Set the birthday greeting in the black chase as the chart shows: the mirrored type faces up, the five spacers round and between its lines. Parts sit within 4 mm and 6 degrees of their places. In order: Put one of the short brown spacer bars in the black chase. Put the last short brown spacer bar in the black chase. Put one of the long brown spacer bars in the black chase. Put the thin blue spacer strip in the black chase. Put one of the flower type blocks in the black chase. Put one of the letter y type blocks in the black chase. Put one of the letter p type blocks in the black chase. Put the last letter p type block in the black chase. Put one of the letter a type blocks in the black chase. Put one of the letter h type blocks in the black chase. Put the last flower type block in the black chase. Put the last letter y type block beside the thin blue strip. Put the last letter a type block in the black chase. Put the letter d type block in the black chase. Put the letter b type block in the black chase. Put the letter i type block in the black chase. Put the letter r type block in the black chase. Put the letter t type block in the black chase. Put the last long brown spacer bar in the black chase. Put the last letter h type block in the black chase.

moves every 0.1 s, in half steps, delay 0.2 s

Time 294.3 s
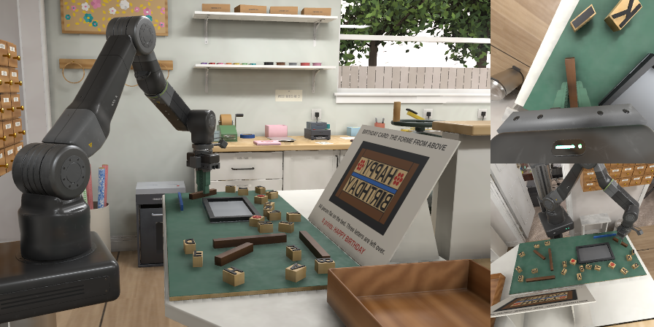C508 R466580619500600500576500435016e425461562

hold
R499480497
R499462497
R500450496500502500500
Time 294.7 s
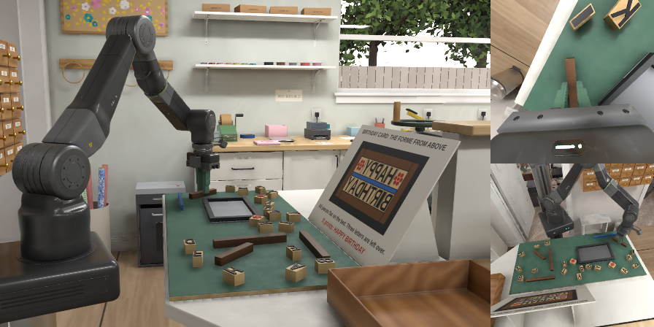C508 R466579619500600500576500435016e425461562

R506446490500506500500
R523460469500522500500
R540478449500540500500
R554494432500554500500
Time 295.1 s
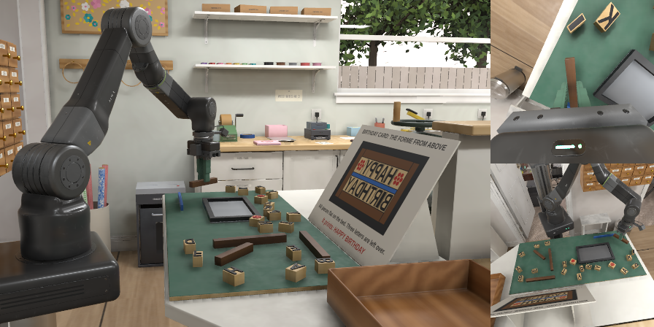C508 R468569618500600500573500431016e423456557

R561504425500560500500
R556510429500556500500
R547510442500546500500
R531506460498530499500
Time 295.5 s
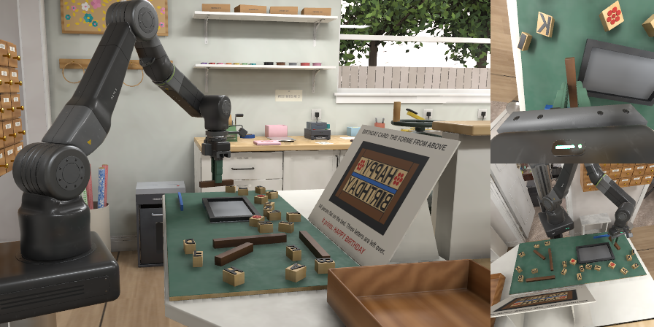C508 R481569601500600500534500406016e431453549

R514504476498516499500
R503502490501508498500
hold
R501500498500500500500
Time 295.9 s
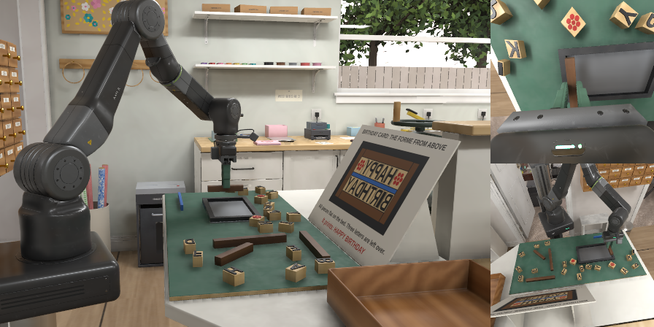C508 R486570596500600500519500402016e433453547

hold
hold
hold
R498502499502498497500
